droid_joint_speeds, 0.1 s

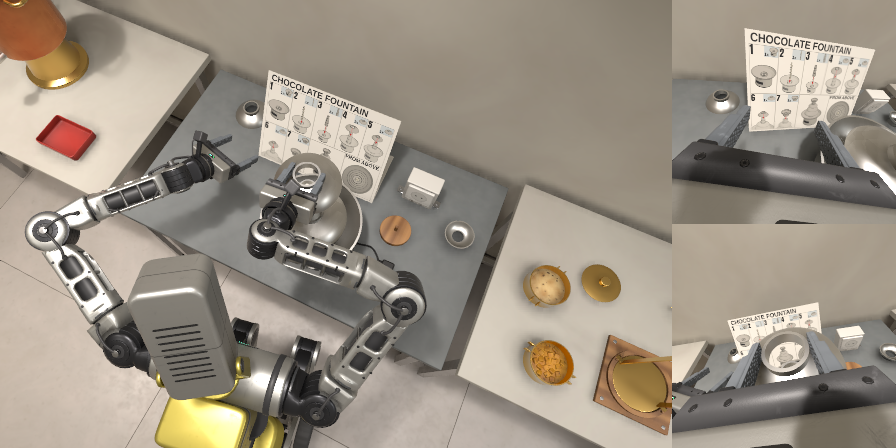R joints 127 24 -84 107 61 -97 -97, 488 -64 429, 92 -10 -37, -11 -99 0, 62. L joints 122 52 -116 105 68 -32 -133, 595 165 261, 80 -38 -47, -43 -90 0, 90. Torso joints 225. Base. Camera 81 -235 1263, 35 9 -93, 27 -96 1

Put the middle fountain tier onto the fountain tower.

[-0.28, 0.07, -0.21, 0.45, -0.32, 0.01, 0.41, 0.53, 0.00, 0.00, 0.00, 0.00, 0.00, 0.00, 0.00, 0.18, 0.000, 0.000, 0.000, 0.00]
